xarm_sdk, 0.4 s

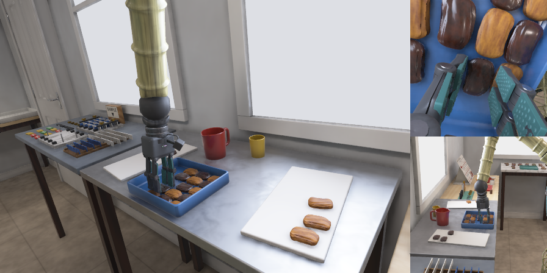R 575 -112 32, -12 1 -99, -99 -1 12, 39. Base. Camera 193 -710 391, 67 68 -32, 68 -73 -12
arm.set_servo_cartesian([575.4, -111.8, 32.4, 173.3, 0.7, -89.6])
arm.set_gripper_position(299)
base.move(0.0, 0.0, 0.0)

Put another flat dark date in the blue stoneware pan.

arm.set_servo_cartesian([575.2, -112.9, 58.1, 173.4, 0.7, -89.5])
base.move(0.1, 0.0, 0.0)
